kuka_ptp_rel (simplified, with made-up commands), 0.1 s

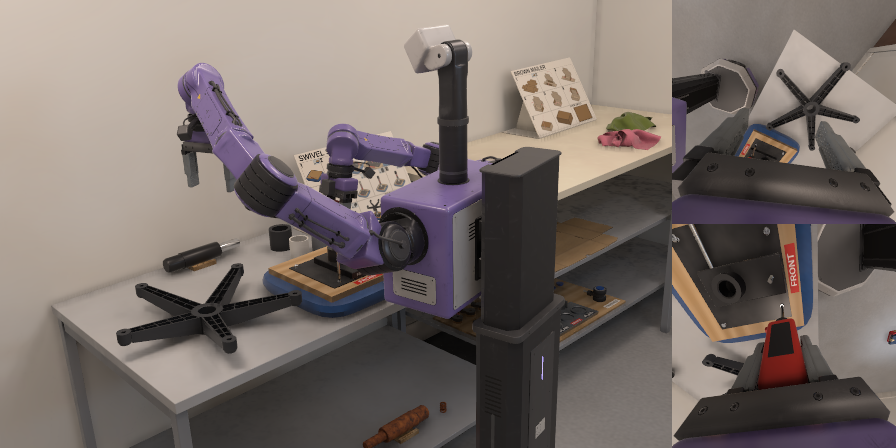R joints 86 31 111 112 52 122 139, 418 -26 928, 4 19 -98, -98 18 0, 46. L joints 160 52 49 86 4 -145 4, 439 344 1134, 0 0 -100, 98 17 0, 94. Torso joints 610. Base. Camera -793 1377 1600, 61 -71 -34, -77 -63 -6

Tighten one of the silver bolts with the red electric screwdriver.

R: GRIP(36.2)
